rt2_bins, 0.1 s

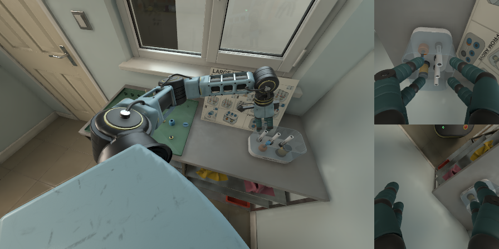R 432 -198 335, 0 0 -100, 0 100 0, 112, tips 19 -66 131, 19 66 131, -19 66 131, -19 -66 131. L 565 142 170, 26 -28 -92, 74 67 1, 38, tips 19 27 131, 19 -27 131, -19 -27 131, -19 27 131. Base. Head 54 52. Camera 99 61 604, 36 50 -79, 81 -59 0

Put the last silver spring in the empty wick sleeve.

0 128 128 128 128 128 128 0 128 128 128 128 128 128 128 128 128 128 128 128 115 141 128 127 128 123 168 128 128 128 128 128 128 128 128 128 128 128 128 128 128 128 128 128
